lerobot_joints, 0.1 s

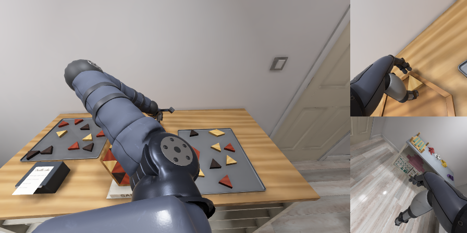R joints 97 38 -56 89 -114 103 -139, 598 -216 422, 0 0 -100, 100 0 0, 96, tips 15 -12 123, 21 106 124, 4 106 125, -13 107 122, -28 104 102. L joints 62 132 -113 103 37 -26 96, 83 745 60, 1 5 -100, -22 -97 -5, 54, tips 15 -12 125, 24 -81 126, 6 -81 125, -10 -41 58, -21 -40 53. Torso joints 719. Base. Head 80 37. Camera 65 86 604, 14 78 -61, 98 -18 0
{"right_j1.pos": 96.7, "right_j2.pos": 38.2, "right_j3.pos": -55.5, "right_j4.pos": 88.8, "right_j5.pos": -114.3, "right_j6.pos": 102.9, "right_j7.pos": -139.3, "right_grip.pos": 100, "right_thumb_x.pos": 15.0, "right_thumb_y.pos": -12.0, "right_thumb_z.pos": 123.1, "right_index_x.pos": 21.1, "right_index_y.pos": 105.6, "right_index_z.pos": 124.2, "right_middle_x.pos": 4.0, "right_middle_y.pos": 106.3, "right_middle_z.pos": 125.3, "right_ring_x.pos": -12.5, "right_ring_y.pos": 106.7, "right_ring_z.pos": 121.6, "right_little_x.pos": -28.1, "right_little_y.pos": 104.4, "right_little_z.pos": 102.2, "left_j1.pos": 62.2, "left_j2.pos": 131.9, "left_j3.pos": -112.8, "left_j4.pos": 102.8, "left_j5.pos": 36.5, "left_j6.pos": -26.3, "left_j7.pos": 95.8, "left_grip.pos": 56, "left_thumb_x.pos": 15.2, "left_thumb_y.pos": -12.2, "left_thumb_z.pos": 124.5, "left_index_x.pos": 24.0, "left_index_y.pos": -81.3, "left_index_z.pos": 125.6, "left_middle_x.pos": 6.3, "left_middle_y.pos": -80.9, "left_middle_z.pos": 125.2, "left_ring_x.pos": -9.6, "left_ring_y.pos": -41.2, "left_ring_z.pos": 58.4, "left_little_x.pos": -21.4, "left_little_y.pos": -40.1, "left_little_z.pos": 53.4, "t1.pos": 718.8, "forward.pos": 0.0, "left.pos": 0.0, "turn_left.pos": 0.0, "pan.pos": 79.7, "tilt.pos": 37.2}

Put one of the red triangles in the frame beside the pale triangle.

{"right_j1.pos": 96.7, "right_j2.pos": 38.1, "right_j3.pos": -55.6, "right_j4.pos": 88.8, "right_j5.pos": -114.3, "right_j6.pos": 102.9, "right_j7.pos": -139.3, "right_grip.pos": 100, "right_thumb_x.pos": 14.9, "right_thumb_y.pos": -12.0, "right_thumb_z.pos": 123.1, "right_index_x.pos": 21.1, "right_index_y.pos": 105.6, "right_index_z.pos": 124.3, "right_middle_x.pos": 3.9, "right_middle_y.pos": 106.3, "right_middle_z.pos": 125.3, "right_ring_x.pos": -12.6, "right_ring_y.pos": 106.7, "right_ring_z.pos": 121.6, "right_little_x.pos": -28.2, "right_little_y.pos": 104.3, "right_little_z.pos": 102.2, "left_j1.pos": 58.0, "left_j2.pos": 134.2, "left_j3.pos": -108.6, "left_j4.pos": 109.7, "left_j5.pos": 35.0, "left_j6.pos": -21.9, "left_j7.pos": 90.6, "left_grip.pos": 58, "left_thumb_x.pos": 15.3, "left_thumb_y.pos": -11.5, "left_thumb_z.pos": 124.3, "left_index_x.pos": 24.0, "left_index_y.pos": -82.0, "left_index_z.pos": 125.6, "left_middle_x.pos": 6.6, "left_middle_y.pos": -82.2, "left_middle_z.pos": 125.2, "left_ring_x.pos": -9.6, "left_ring_y.pos": -40.2, "left_ring_z.pos": 61.4, "left_little_x.pos": -21.0, "left_little_y.pos": -39.4, "left_little_z.pos": 57.1, "t1.pos": 718.7, "forward.pos": 0.0, "left.pos": 0.0, "turn_left.pos": 0.0, "pan.pos": 79.7, "tilt.pos": 37.2}
